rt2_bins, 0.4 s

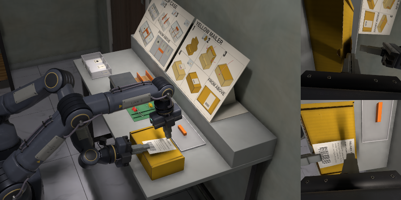R 658 -198 122, 14 0 -99, 99 0 14, 0. L 566 -197 88, 99 -1 -14, 14 0 99, 0. Base. Camera 144 -1170 1073, 33 74 -58, 91 -41 0

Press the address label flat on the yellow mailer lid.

0 128 128 124 128 128 128 255 128 128 128 128 128 128 255 128 128 128
